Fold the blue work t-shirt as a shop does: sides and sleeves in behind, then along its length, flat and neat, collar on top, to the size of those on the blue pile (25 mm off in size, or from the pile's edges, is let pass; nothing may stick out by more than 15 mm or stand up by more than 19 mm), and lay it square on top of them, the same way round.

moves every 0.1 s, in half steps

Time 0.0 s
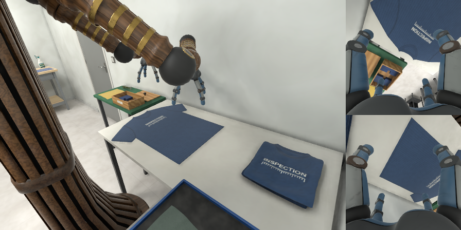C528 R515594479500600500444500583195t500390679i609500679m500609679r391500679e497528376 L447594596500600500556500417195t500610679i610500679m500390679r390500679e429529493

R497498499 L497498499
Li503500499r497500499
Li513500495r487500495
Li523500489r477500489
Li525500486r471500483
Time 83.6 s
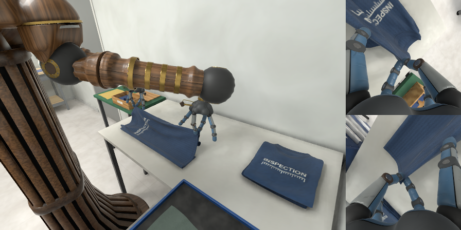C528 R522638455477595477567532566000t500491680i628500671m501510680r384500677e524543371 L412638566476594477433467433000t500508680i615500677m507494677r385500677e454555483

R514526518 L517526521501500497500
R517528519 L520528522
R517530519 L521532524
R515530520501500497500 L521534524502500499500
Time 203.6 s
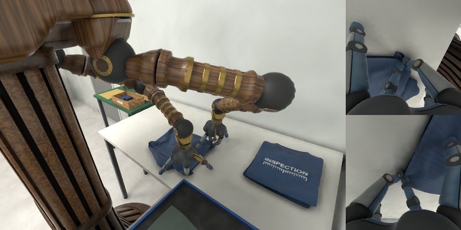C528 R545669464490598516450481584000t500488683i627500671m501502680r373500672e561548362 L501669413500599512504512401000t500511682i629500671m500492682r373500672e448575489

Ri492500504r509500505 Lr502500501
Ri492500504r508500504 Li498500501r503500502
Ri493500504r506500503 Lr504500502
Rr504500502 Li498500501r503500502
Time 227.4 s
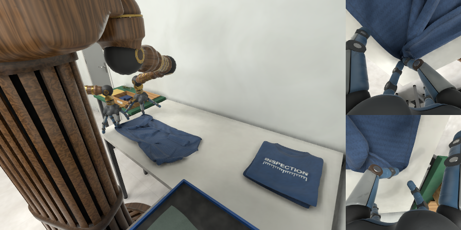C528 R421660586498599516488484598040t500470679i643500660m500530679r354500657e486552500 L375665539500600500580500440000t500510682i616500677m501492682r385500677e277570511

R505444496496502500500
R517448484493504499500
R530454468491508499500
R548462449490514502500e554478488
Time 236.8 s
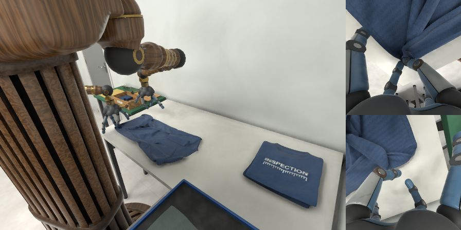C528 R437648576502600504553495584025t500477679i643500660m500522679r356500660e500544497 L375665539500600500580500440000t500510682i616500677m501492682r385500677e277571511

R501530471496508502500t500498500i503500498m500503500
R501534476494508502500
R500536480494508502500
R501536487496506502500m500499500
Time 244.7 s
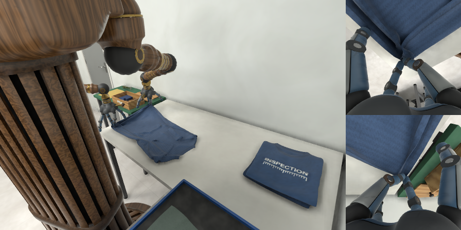C528 R433656610495594534460466585000t500494680i615500677m501508683r384500677e486550501 L367663542500600500580500440000t500510682i616500677m501492682r385500677e272567508

R490522506500484496500e457518505 L492520508
R493518505500486496500 L493516505
R496508502 L496508502
R499502498502498499500
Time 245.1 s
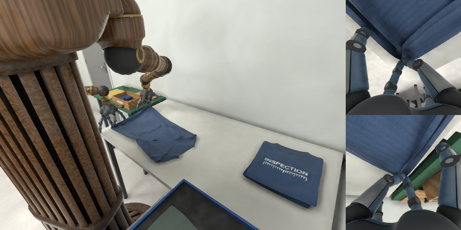C528 R431660611494594533451468581000t500494680i615500677m501508683r384500677e480553502 L365667544500600500580500440000t500510682i616500677m501492682r385500677e272569507

hold
hold
hold
Lt500473482i503500499m499535475r497500499
Lt500491491i514500493m499514488r486500493
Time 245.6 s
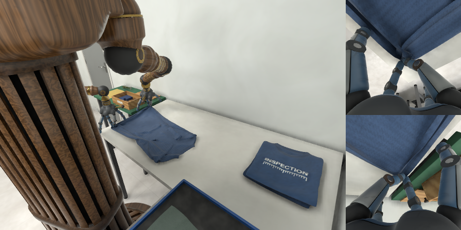C528 R431660611494594534451468581000t500494680i615500677m501508683r384500677e480553502 L365667544500600500580500440000t500510682i616500677m501492682r385500677e272569507

R500496496 Lt500512496i517500491m499486498r478500488
Lt500518499i521500487m499480499r474500483
Lt500520500i516500489m499472501r481500486
Lt500513500i513500490m499483500
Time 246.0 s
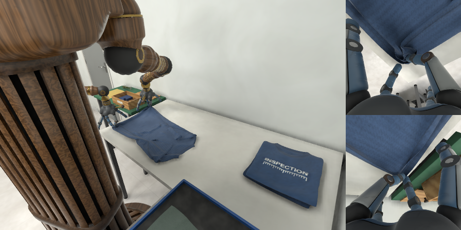C528 R431660611494594534451468581000t500494680i615500677m501508683r384500677e480552502 L365667544500600500580500440031t500526680i638500664m500476680r359500662e272569507

Lt500504499i508500493m500494499
Lm500501499
Lt500499500
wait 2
L501486497e501490508
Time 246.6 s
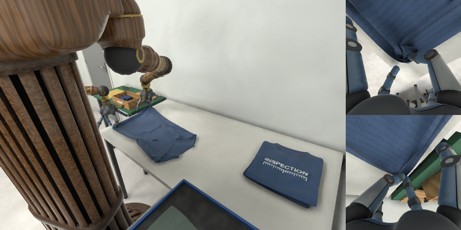C528 R431660611494594534451468581000t500494680i615500677m501508683r384500677e480552502 L365667544500600500580500440040t500530679i644500659m500470679r354500658e272569507

L501472497500502500500e498482510
L501460497500504500500e496478510
L501452497500506500500
L504448498500512500500
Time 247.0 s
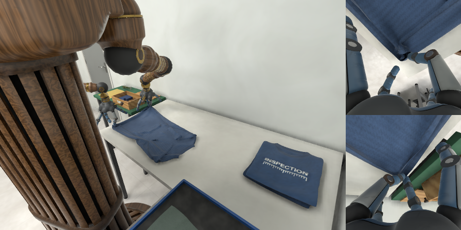C528 R431660611494594534451468581000t500494680i615500677m501508683r384500677e480553502 L365660544500600500578500438040t500530679i644500659m500470679r354500658e270564509

L509448501500516500500
L517452504500522500500
L521456504500528500500e516462532
L522462506500530500500
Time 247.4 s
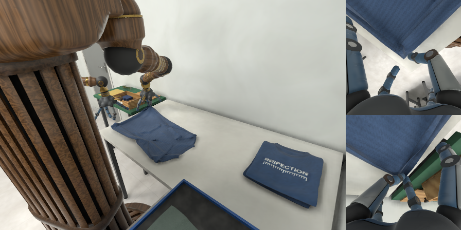C528 R431660611494594534451468581000t500494680i615500677m501508683r384500677e480553501 L368650545501600500569500428040t500530679i644500659m500470679r354500658e271557513

L519470503498524501500
L511484500498514501500
hold
hold
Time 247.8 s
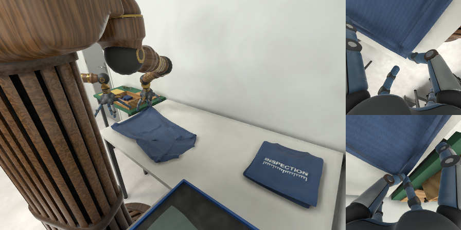C528 R431660611494594534451468581000t500494680i615500677m501508683r384500677e480552502 L371645546500600499557499418040t500530679i644500659m500470679r354500658e273553517

hold
L512500508503502501500t500498500m500503500
L523504519505506502500t500495500i502500498m500505500
L529508527505508502500
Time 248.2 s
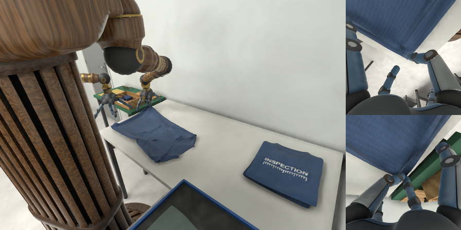C528 R431660611494594534451468581000t500494680i615500677m501508683r384500677e480552501 L373646548500600501556501417036t500528679i644500660m500472679r354500658e275553519

L529512529503510503500t500497499m500505498
L532516530505512502500t500492496i499500501m500513494r505500504e544500532
L531520528508512503500t500498500i502500498m500503499r501500500
L530522526508512503500t500496498i500500499m500506497r504500503
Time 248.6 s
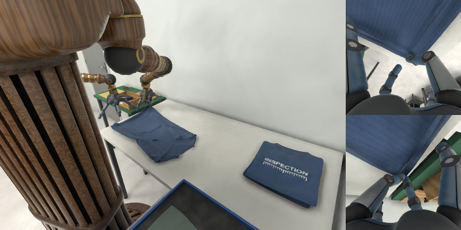C528 R431660611494594534451468581000t500494680i615500677m501508683r384500677e480552502 L379649554498600504549504413022t500522677i643500661m500480676r356500660e284554525

L527526523505514502500t500495497i496500503m500508496r507500506
L523528519505512502500t500503502i505500496m500495503r497500498
L517530515507510501500t500505503i505500496m500492504
L513534510i505500496
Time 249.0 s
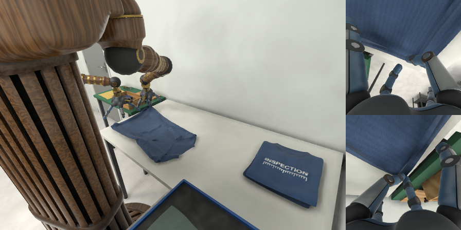C528 R431660611494594534451468581000t500494680i615500677m501508683r384500677e480552502 L384657560496600509540509409023t500523678i641500662m500480677r357500660e291556528

L511538506503502501500i505500496e524518505
L510538504e524518505
L508538503i503500497e518520501
L504536500i503500497
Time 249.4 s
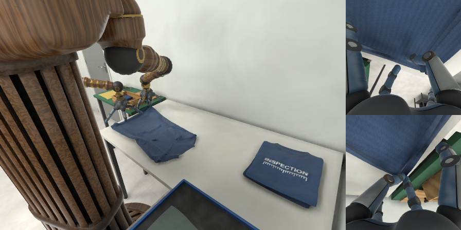C528 R431660611494594534451468581000t500494680i615500677m501508683r384500677e480552502 L386666562496599509539510409030t500525679i644500660m500475679r355500658e295561528

L502528499
L501514497i504500496
L501502497
hold
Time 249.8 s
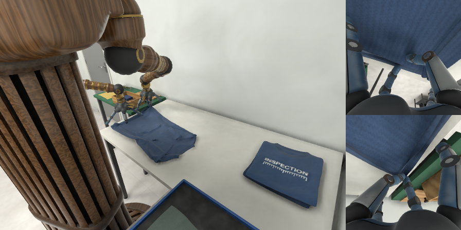C528 R431660611494594534451468581000t500494680i615500677m501508683r384500677e480552502 L386670562496599509539510409029t500524678i643500660m500475679r355500658e296563527

hold
Lt500496500i503500497m500504500
hold
Lt500496500m500505500
Lt500496500m500505500
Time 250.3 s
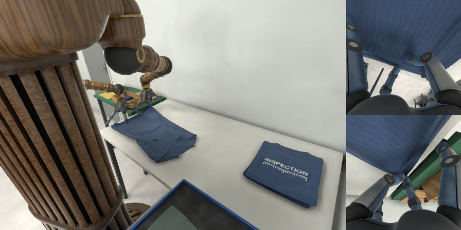C528 R431660611494594534451468581000t500494680i615500677m501508683r384500677e480552502 L386670562496599509539510409022t500520678i642500661m500479679r355500658e295563527

Lt500496500m500505500
Lt500496500m500505500
Lt500496501m500505500
Lt500496501m500505500
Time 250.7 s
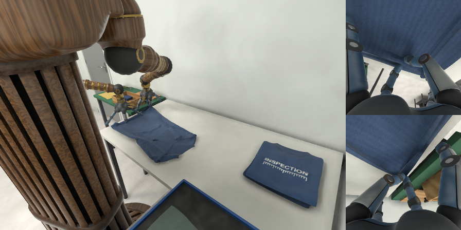C528 R431660611494594534451468581000t500494680i615500677m501508683r384500677e480552502 L386670562496599509539510409013t500516679i642500661m500483679r355500658e295563527

Lt500495500m500506500
Lt500494500m500506500
Lt500494499m500506499
Lt500494500m500507501
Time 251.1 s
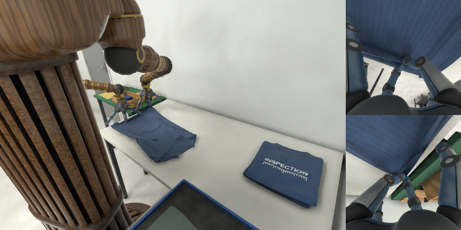C528 R431660611494594534451468581000t500494680i615500677m501508683r384500677e480552502 L386670562496599510539510409001t500510680i642500661m500490680r355500658e295563527

Lt500494499m500507501
Lt500493500m500509499
Lt500488493i502500498m500519490r502500502
Lt500479487i499500501m500534481r506500505
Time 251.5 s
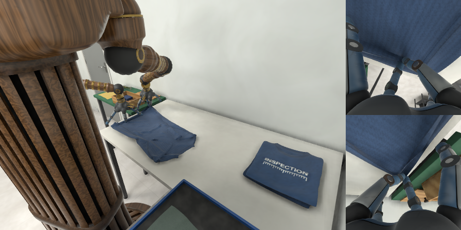C528 R431660611494594534451468581000t500494680i615500677m501508683r384500677e480552502 L386669562496599510539510409000t500508682i642500661m500490684r355500658e295563527

Lt500472480i495500504m500545470r507500506
Li493500506r508500506
Li492500506r508500506
Li493500505r508500506
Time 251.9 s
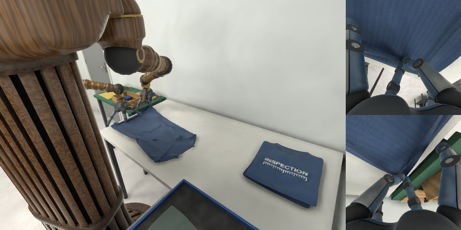C528 R431660611494594534451468581000t500494680i615500677m501508683r384500677e480552502 L386669562496599510539510409000t500510682i635500667m500494682r364500665e295563527

Li495500504r508500505
Li498500501r508500505
Lr508500505
Lr508500505
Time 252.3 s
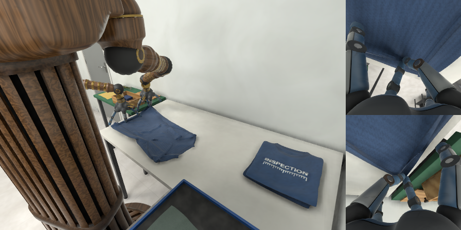C528 R431660611494594534451468581000t500494680i615500677m501508683r384500677e480552502 L386669562496599510539510409000t500510682i629500671m500494682r372500671e295563527

Li496500502r508500504
Li495500503r505500502
Li495500503r503500501
Li495500503r504500501
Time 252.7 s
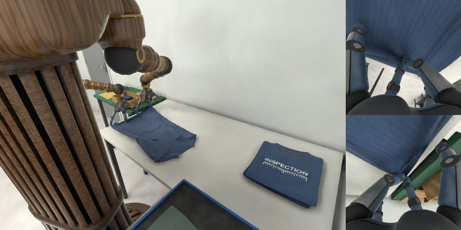C528 R431660611494594534451468581000t500494680i615500677m501508683r384500677e480552502 L386669562496599510539510409000t500510682i625500673m500494682r381500675e295563527

Lr504500502
Li498500501
hold
hold
L499494498i499500500
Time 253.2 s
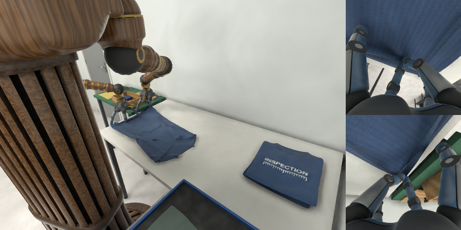C528 R431660611494594534451468581000t500494680i615500677m501508683r384500677e480552502 L386669562496599510539510409000t500510682i621500675m500494682r384500677e295563527

L498488501
L495486504i498500500
L492488506i497500501
L489492509i496500501
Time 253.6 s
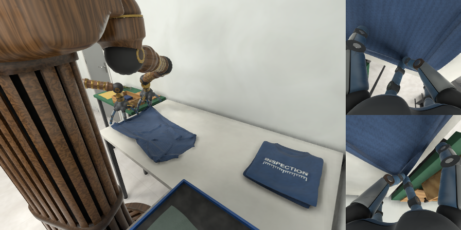C528 R431660611494594534451468581000t500494680i615500677m501508683r384500677e480552502 L385667564496599510539510409000t500510682i619500676m499494682r384500677e294561527

L486496512i497500501
L486498514
L488498512e499492503
L492496508
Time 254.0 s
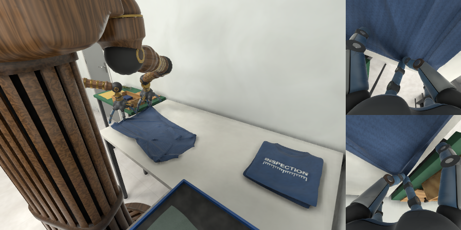C528 R431660611494594534451468581000t500494680i615500677m501508683r384500677e480552502 L382667567496599509539510409000t500510682i616500676m499494682r384500677e293560527

hold
L501498497
hold
hold
hold
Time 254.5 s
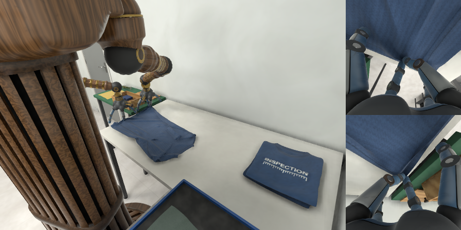C528 R431660611494594534451468581000t500494680i615500677m501508683r384500677e480552501 L382667567496599510539510409000t500510682i616500676m499494682r384500677e293560527

L499506498
L499510498
L499506498
hold
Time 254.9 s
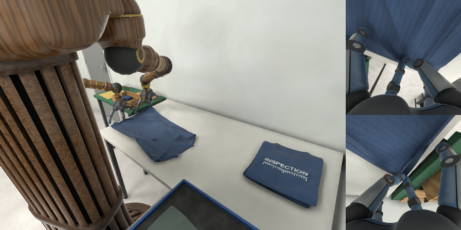C528 R431660611494594534451468581000t500494680i615500677m501508683r384500677e480552502 L381668567496599510539510409000t500510682i616500676m499494682r384500677e293561527

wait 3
Lt500479485i506500497m501530480r493500497
Lt500497494i516500491m501506494r483500491
Lt500511497i522500487m501485498r477500486
Lt500516500i519500488m501481497r482500488
